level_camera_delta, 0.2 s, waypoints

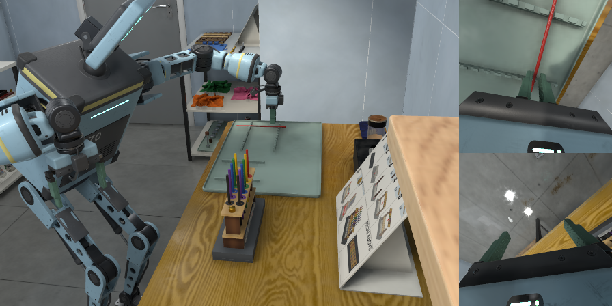R -401 571 965, 0 100 0, 71 0 70, 110. L 152 755 1818, 0 100 -1, 19 1 98, 15. Base. Camera 804, -2 45 90, 100 5 0

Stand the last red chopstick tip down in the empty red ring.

L501511501
